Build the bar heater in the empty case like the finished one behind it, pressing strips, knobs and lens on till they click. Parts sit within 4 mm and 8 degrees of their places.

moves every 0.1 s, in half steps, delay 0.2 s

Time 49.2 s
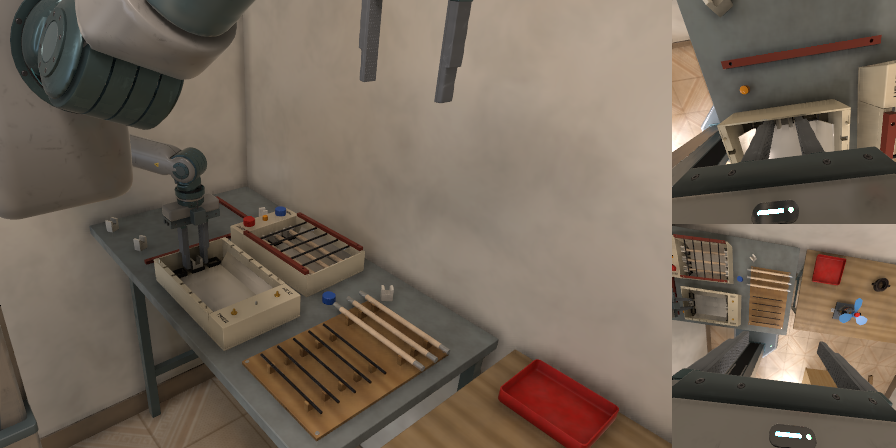C527 R526541428500600500565500424128e525460344 L420682535500600500576500565036e338595545

L500488500
L500472500
L499448498
L499422498
L497422497
L499446498
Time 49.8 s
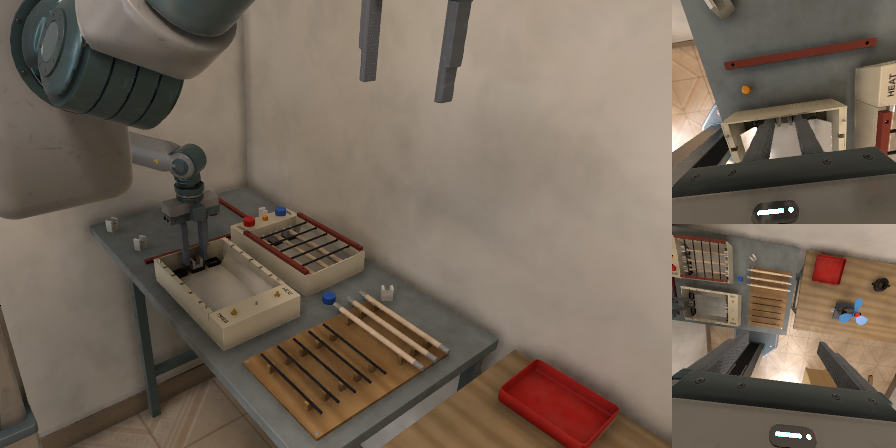C527 R526541428500600500565500424128e525460344 L420676535500600500576500565036e337593547

hold
hold
hold
hold
Le498514488
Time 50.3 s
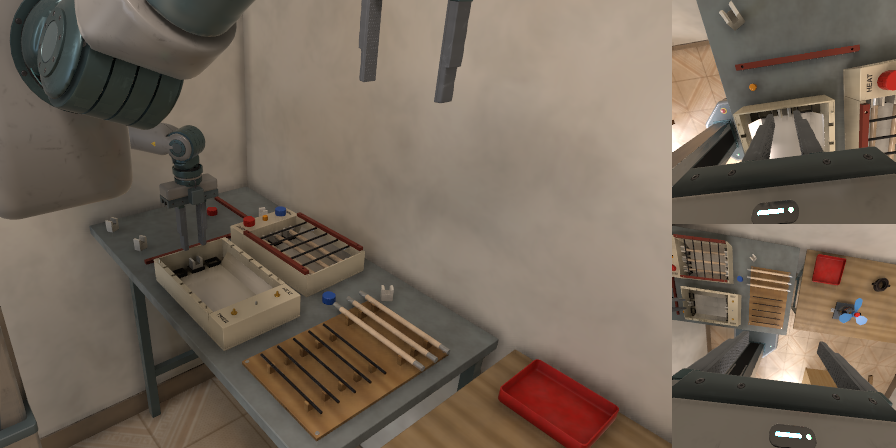C527 R526541428500600500565500424128e525460344 L420668535500600500576500565036e337590549

L500498497e495532473
Le493548457
Le493554448
Le495558441
Le499560439
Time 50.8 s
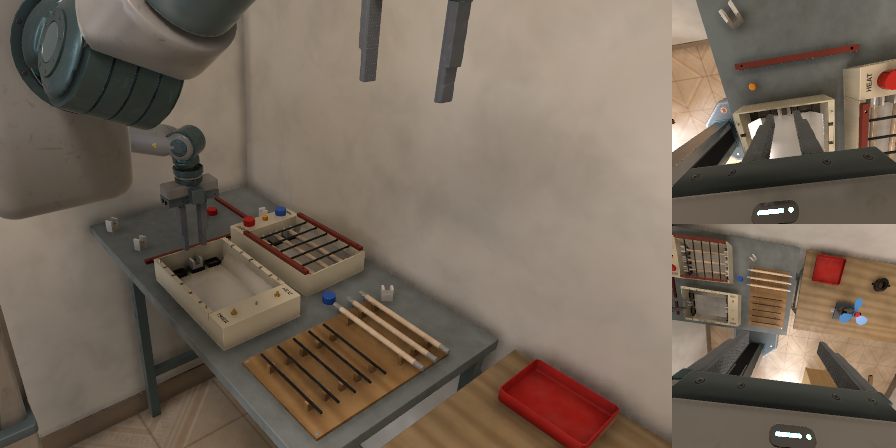C527 R526541428500600500565500424128e525460344 L420668535500600500576500565036e336596543

Le503560435
Le506558435
hold
hold
hold
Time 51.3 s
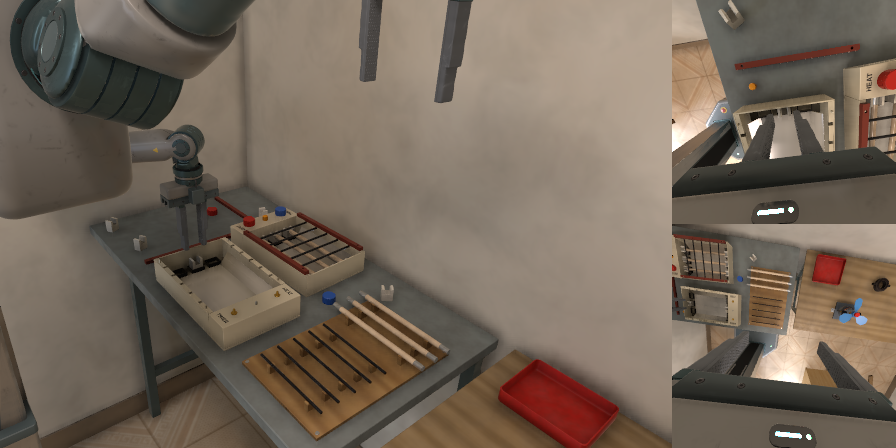C527 R526541428500600500565500424128e525459344 L420668535500600500576500565036e336608531

hold
L472476516500490500500e472468526
L440456531500482497504e440438537
L409454550500474497500e409420534
L391470557499470498500e396418516
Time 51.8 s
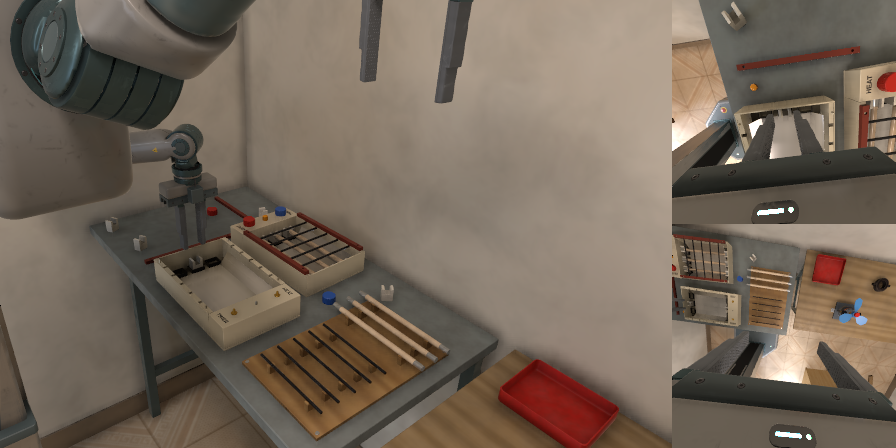C527 R527541428500600500565500424128e525460344 L415664538500600500571500570040e332604533

L383486563500470500500e396416506
L382496564500470500506e401414499
L382504564500470500500e407414494
L385512562500468500500
L395526556501470502500
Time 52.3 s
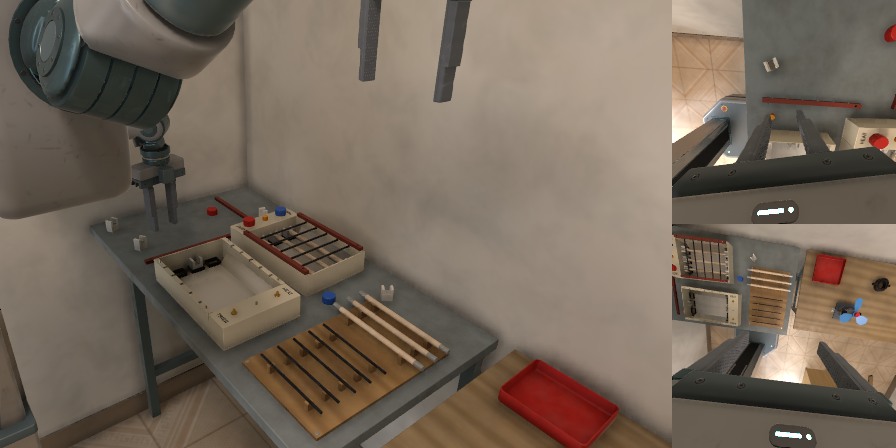C527 R526541428500600500565500424128e525460344 L393662550501600500556500583046e310586535

L412538547501474502500
L440544531501480502500
L466540518500486500500
L485526507
hold
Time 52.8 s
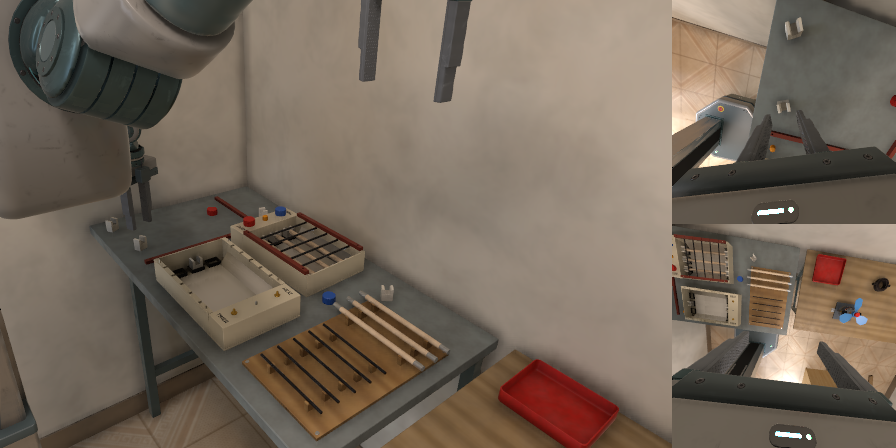C527 R526541428500600500565500424128e525460344 L377669560501600500541500591046e300578531

hold
hold
L500498497
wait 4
L500496497
hold
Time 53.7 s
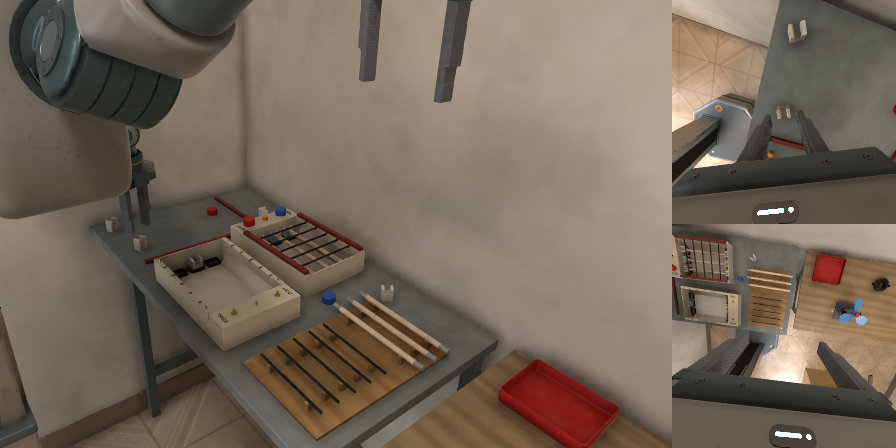C527 R526541428500600500565500424128e525459344 L376671560500600500540500592046e300579531

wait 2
L499516498
L500532497
L500546497
L500546497501502502500
L499542498
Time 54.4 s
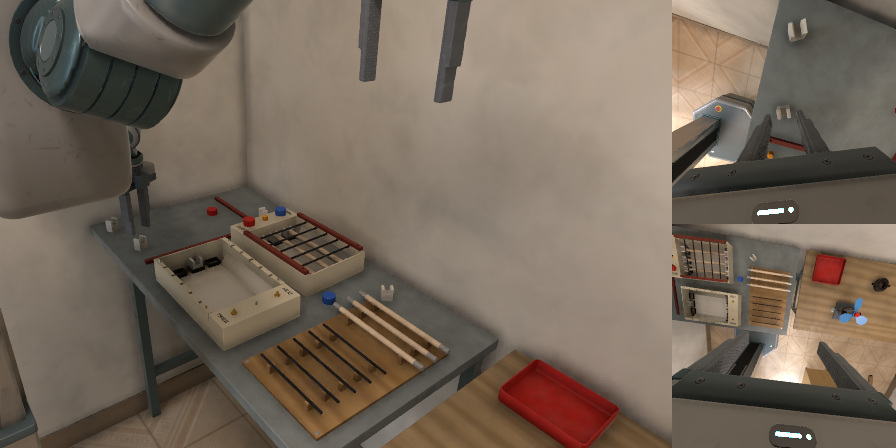C527 R526541428500600500565500424128e525459344 L376674560500600500539500592046e301582530

L500536497
L499522498e508522488
L500510497e502514490
hold
L499498498502500499460
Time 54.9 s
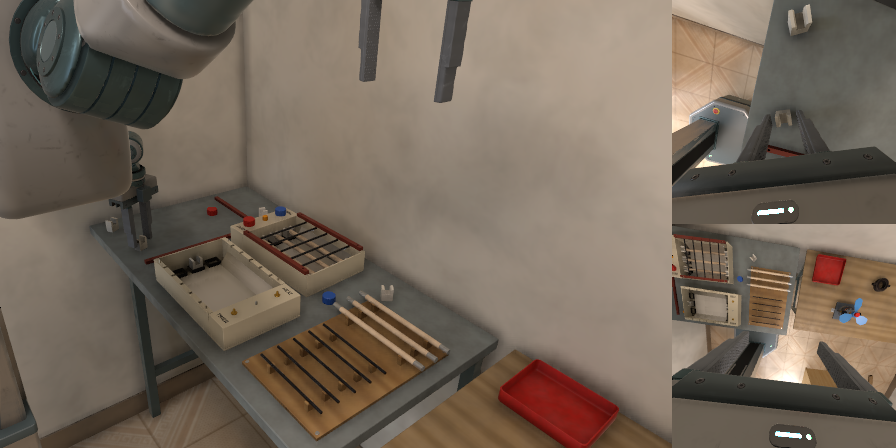C527 R526541428500600500565500424128e525460344 L376682560500600500540500592046e303587527

L499498498502500499460
L500498500500500500469
hold
L500496500
L500480497
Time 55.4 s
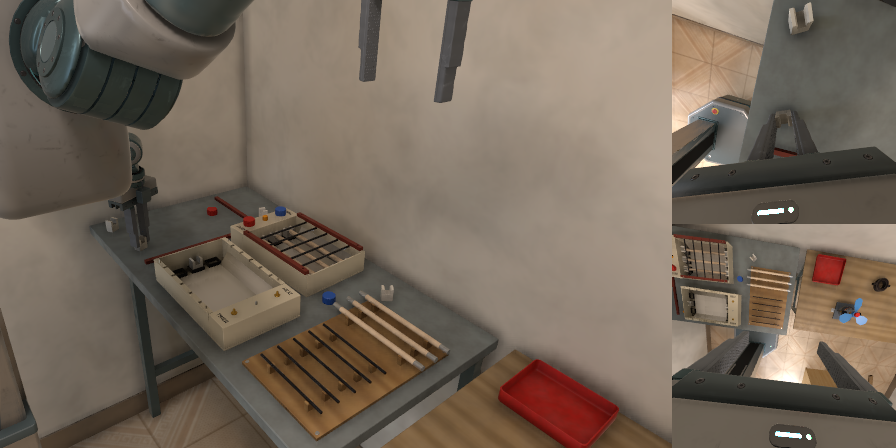C527 R526541428500600500565500424128e525460344 L376682560500600500540500592027e303587527

L500458497
L499428496
L505404491500504500500
L523396471499508498500
L547400448497514500500e507476528
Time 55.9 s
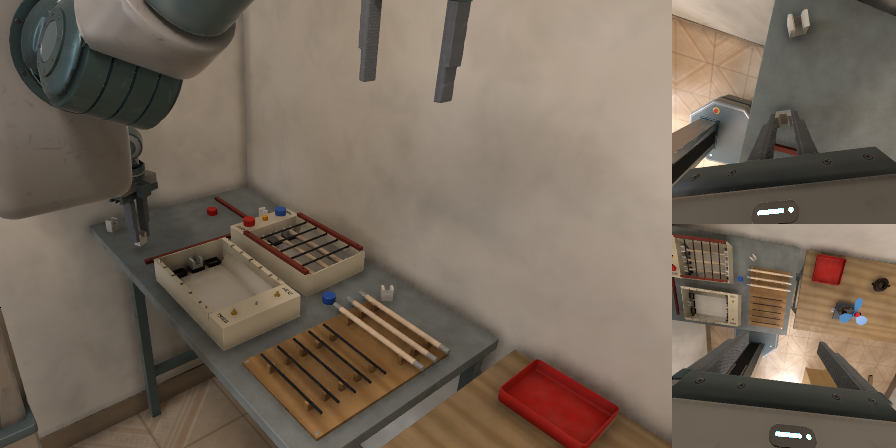C527 R526541428500600500565500424128e525460344 L376675560500600500540500592027e301581530

L570424424494516499500e529516520
L585448408494518499500e550550513
L594472401493518498500e566576505
L599486397493516498500e580590496
L598494395493516498500e589596488
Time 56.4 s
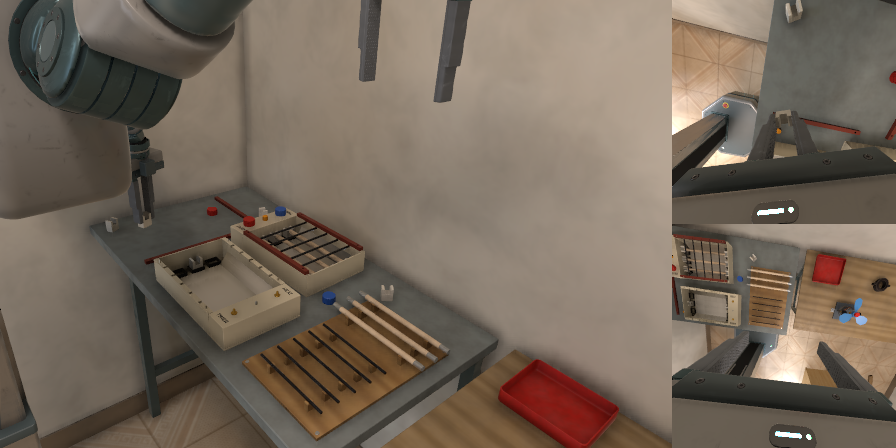C527 R526541428500600500565500424128e525460344 L390658545500600498551502586027e306583534

L599496394493514498500e598598484
L599498394493514498500e604582494
L601498396493514498500e609558516
L599496397493514498500e614534538
L598496395492514496500e621520545
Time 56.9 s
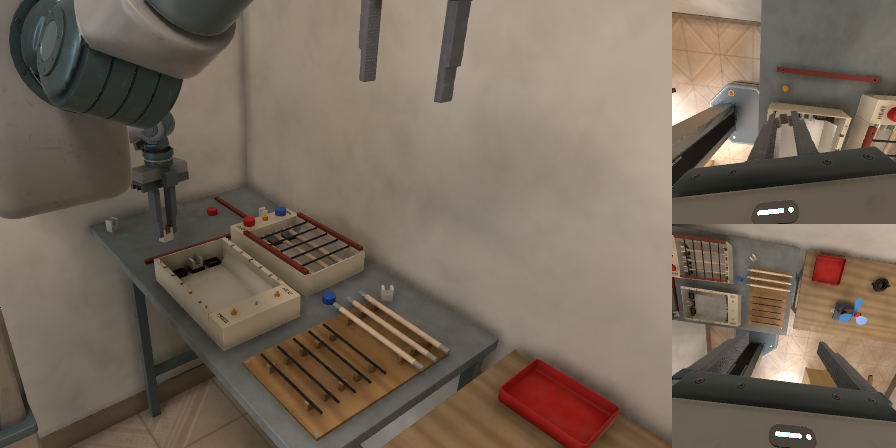C527 R526541428500600500565500424128e525459344 L411657523501600493559505580027e327601533

L598498395492514496500e628516545
L598498395492514496500e632518531
L598500395493514498500e637520518
L595500395493516498500e640516509
L592508398493516498500e635516500
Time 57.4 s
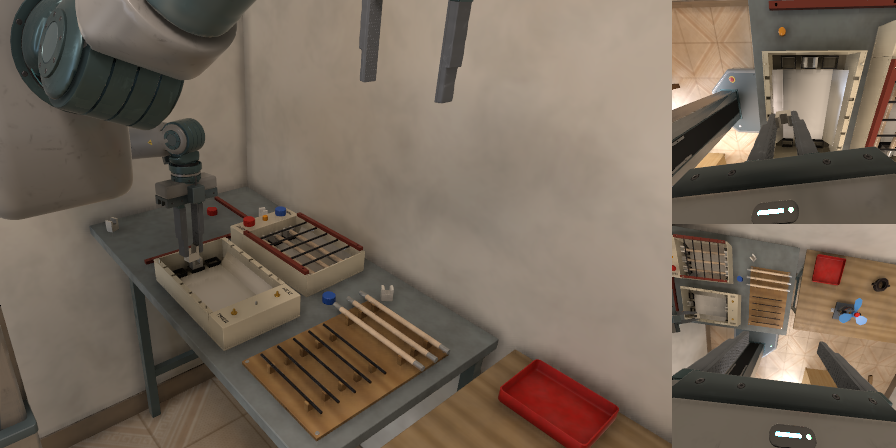C527 R526541428500600500565500424128e525460344 L430657504501599489567507574027e354606540

L585518406492516496500
L566536427492514496500
L546552452493510498500
L522564474
L507566489
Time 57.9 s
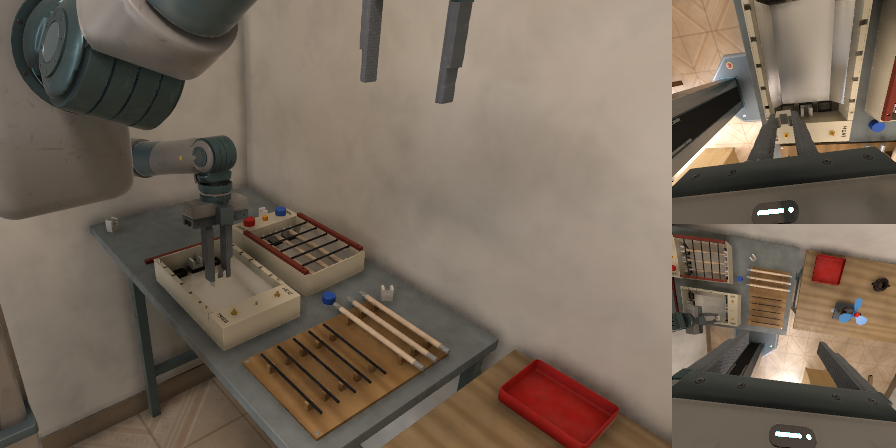C527 R527541428500600500565500424128e525460344 L449663484501599484575510565027e375611536

L500560497
L497548500500500497500
L498530501
L497514500
hold
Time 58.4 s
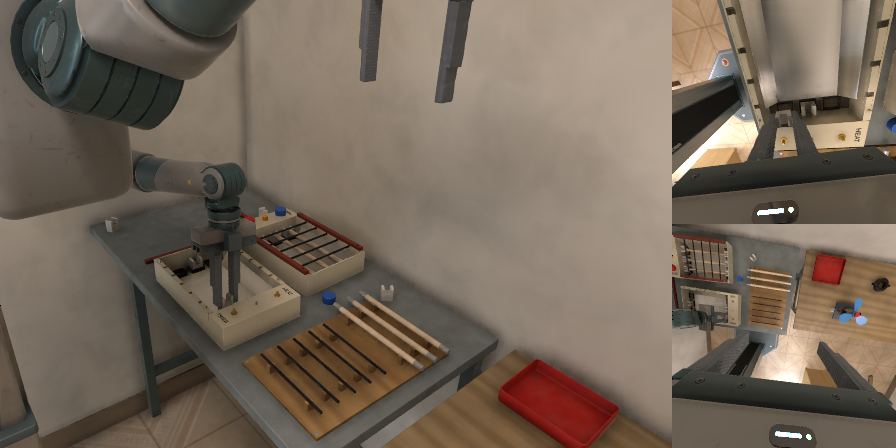C527 R526541428500600500565500424128e525460344 L450674482501599483576510565027e374613533

hold
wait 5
L497498503
hold
hold
L497500500
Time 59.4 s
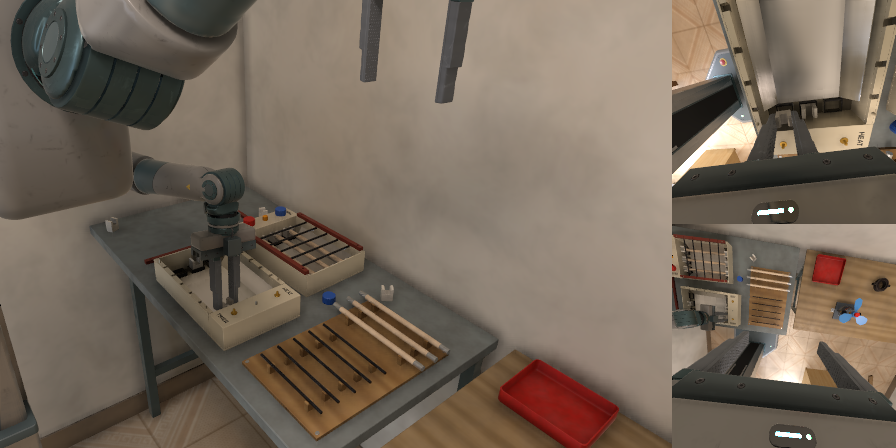C527 R526541428500600500565500424128e525460344 L450675483501599483576510565027e373613533

hold
hold
L497506500
L499514498
L499516498
L497514500
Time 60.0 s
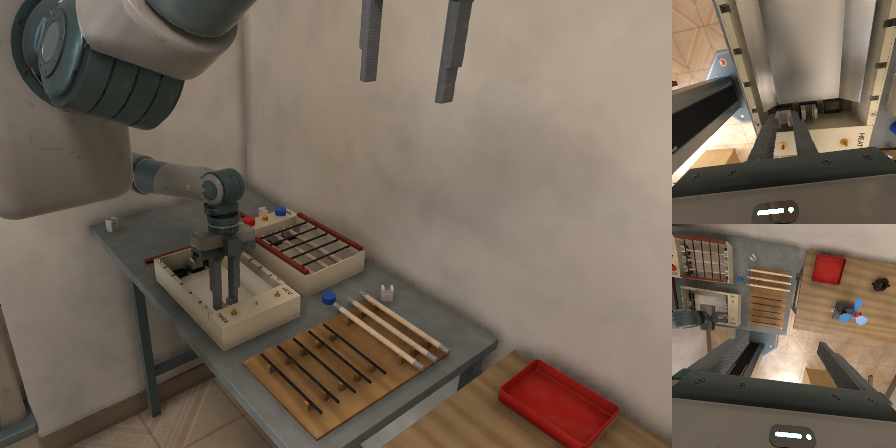C527 R526541428500600500565500424128e525460344 L450676483501599483576510565027e373614533

L498510504
L499506508
L499504508508500501500
L500504503518500500500
L497506500528500503500
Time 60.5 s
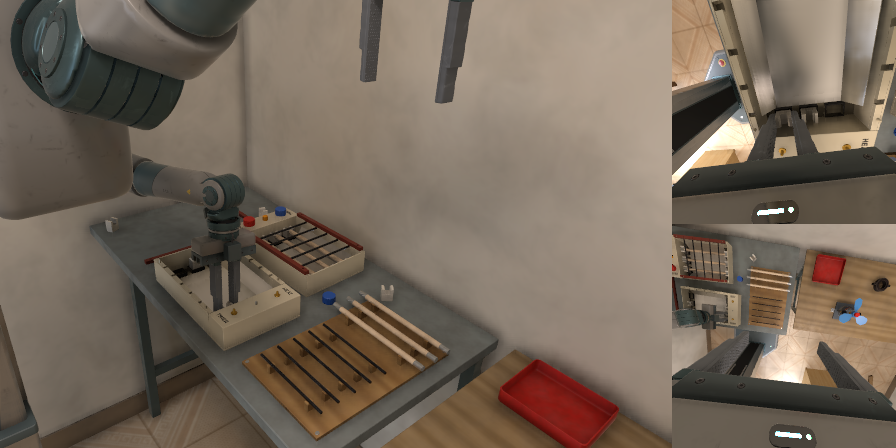C527 R526541428500600500565500424128e525460344 L450679483501599483576510565027e373614533

L499510498530500501500
L499512498520500502500
L497512497
L497508497503500500500
hold
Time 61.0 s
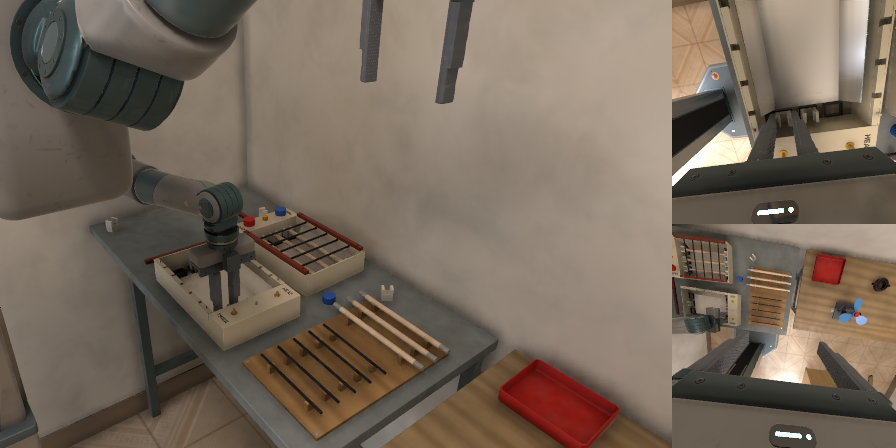C527 R527541428500600500565500424128e525460344 L450681483500600500576500565027e378616528

hold
hold
L497500500500500500510
L497500500500500500509
hold
hold
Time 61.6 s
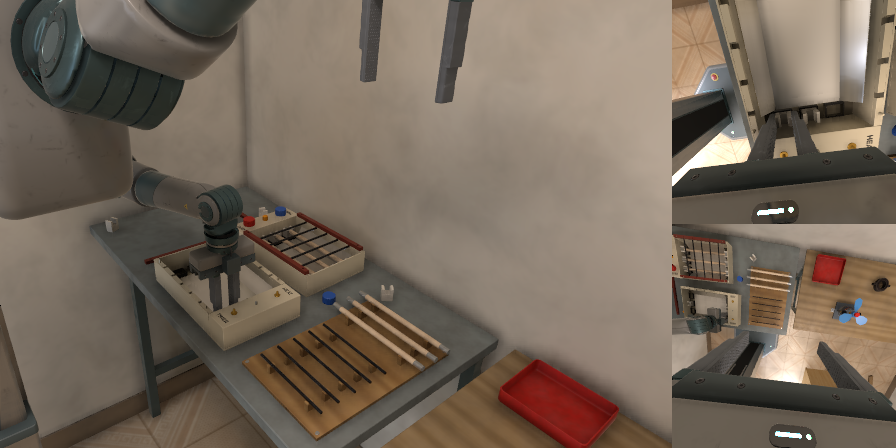C527 R526541428500600500565500424128e525460344 L450681483500600500576500565036e378617528

L497496500
L497480500e512490514
L499460498e523476531
L500432500e541458552
L498412504500498500500e551442567
L498410533500488500500e537432576
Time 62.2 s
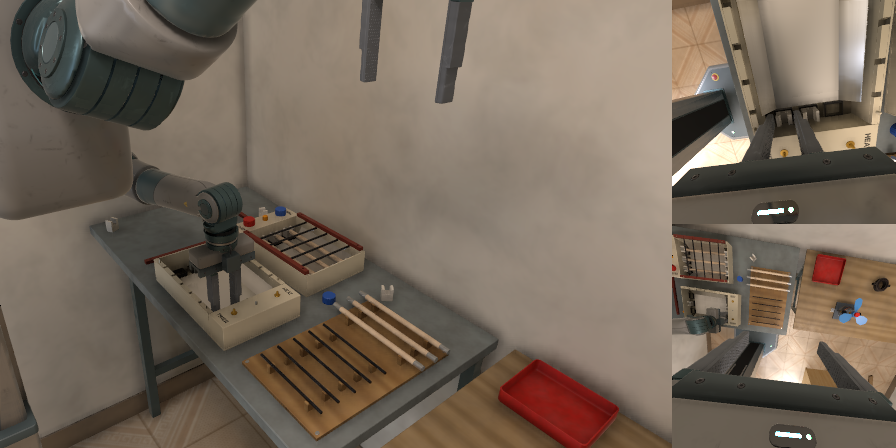C527 R526541428500600500565500424128e525459344 L450678482500600500576500565036e381614532

L497422565498476501500
L497448599498466501500
L499470621498460501503
L499486633500460500500
L500494638500462500500
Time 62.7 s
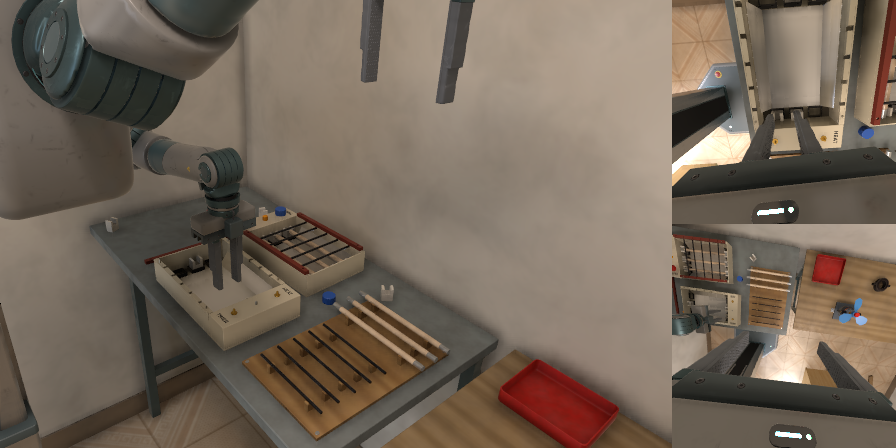C527 R527541428500600500565500424128e525460344 L450662496500600500564500577038e381602546

L501496639500464500500
L501498639500464500500
L501498639502464499500
L498498639502464499500
L498498639502464499503
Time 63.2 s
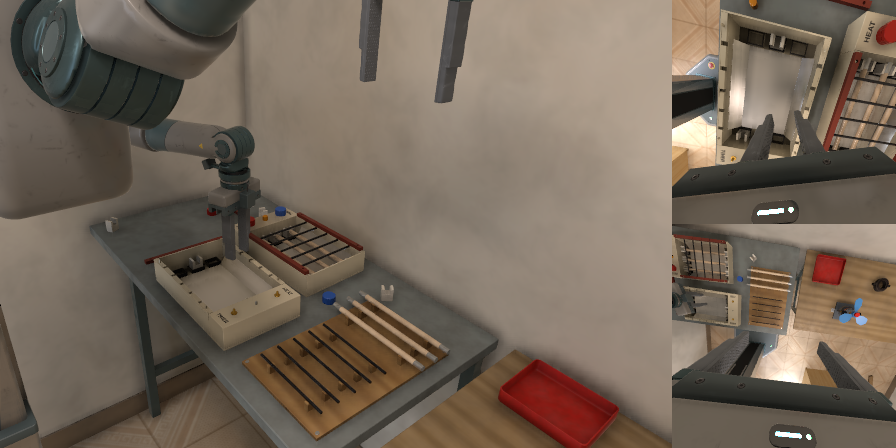C527 R526541428500600500565500424128e525460344 L451661525500600499541501591039e371593554

L500498638502464499500
L501498639502464499500
L500498638502466499500
L500498638502466499500
L500498638502464499500
